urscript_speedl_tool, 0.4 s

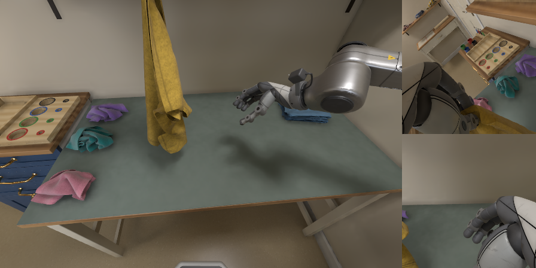R 119 314 396, -68 73 0, 0 0 100, 60, tips 12 13 134, 25 88 136, 6 89 135, -11 89 131. L -92 19 379, 0 100 0, 100 0 -8, 0, tips 19 -51 131, 23 -65 136, 5 -59 135, -12 -55 131. Base. Head 0 46. Camera 1346, 0 72 69, 100 0 0

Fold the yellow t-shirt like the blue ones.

speedl(in_tool([0.000, 0.000, 0.000, 0.00, 0.00, 0.00]), a=5) # right
rq_move(109) # right
set_thumb([0.000, 0.000, 0.000]) # right
set_index([0.000, 0.000, 0.000]) # right
set_middle([0.000, 0.000, 0.000]) # right
set_ring([0.000, 0.000, 0.000]) # right
speedl(in_tool([0.000, 0.000, 0.000, 0.00, 0.00, 0.00]), a=5) # left
rq_move(255) # left
set_thumb([0.000, -0.002, 0.001]) # left
set_index([0.000, 0.000, 0.000]) # left
set_middle([0.000, 0.000, 0.000]) # left
set_ring([0.000, 0.002, 0.000]) # left
set_base([0.000, 0.000, 0.000])
set_head([0.00, 0.00])
